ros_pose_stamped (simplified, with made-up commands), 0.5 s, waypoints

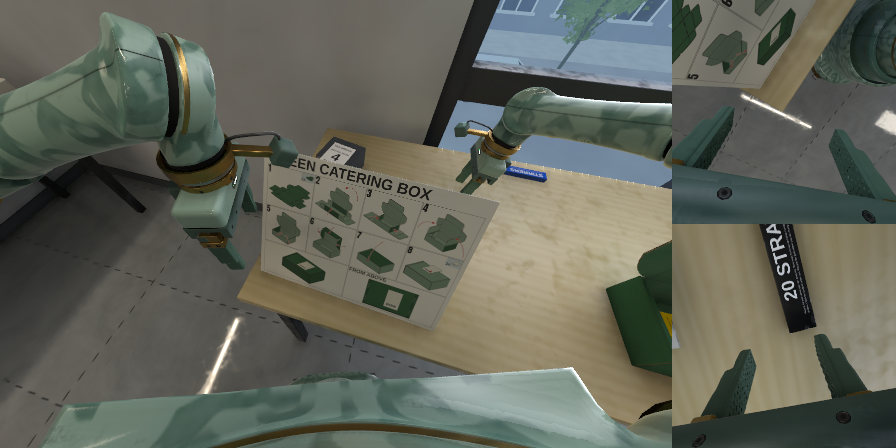R 562 -358 879, 4 15 -99, 94 -34 -1, 56. L 350 124 1034, 1 1 -100, -100 4 -1, 90. Base. Camera 148 -5 1335, 57 -3 -82, -6 -100 0
right_pose: {position: {x: 0.5615, y: -0.3585, z: 0.8790}, orientation: {x: -0.815, y: -0.574, z: -0.063, w: 0.051}}
right_gripper: {position: 0.0562}
left_pose: {position: {x: 0.3498, y: 0.1239, z: 1.0340}, orientation: {x: -0.695, y: 0.719, z: 0.001, w: 0.005}}
left_gripper: {position: 0.0901}
base: {forward: 0.0000, left: 0.0000, turn_left: 0.000}

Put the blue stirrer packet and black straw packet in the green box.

right_pose: {position: {x: 0.5847, y: -0.3566, z: 0.8733}, orientation: {x: -0.800, y: -0.595, z: -0.064, w: 0.047}}
left_pose: {position: {x: 0.3499, y: 0.1241, z: 1.0339}, orientation: {x: -0.695, y: 0.719, z: 0.001, w: 0.004}}
base: {forward: 0.0000, left: 0.0001, turn_left: 0.000}
